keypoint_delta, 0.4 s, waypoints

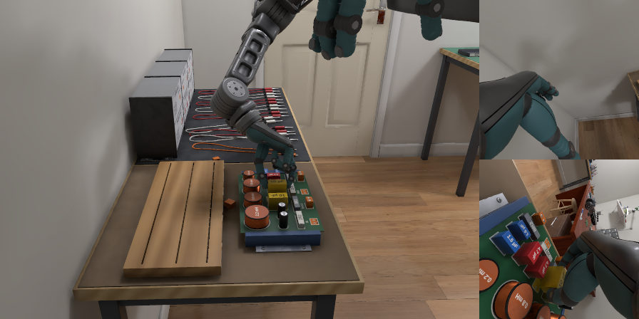R 80 448 761, 1 80 -59, 100 0 2, 22, tips 15 21 124, 15 71 125, 6 45 64, -10 42 56. L 118 55 339, 0 100 0, 90 0 43, 96, tips 15 12 123, 21 -106 124, 4 -106 125, -13 -107 122. Base. Camera 514, 0 45 89, 100 1 0

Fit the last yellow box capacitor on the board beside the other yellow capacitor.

R498505500516500500486500500t501514497i502486497m500500500r500500500 L500500500 B500500500
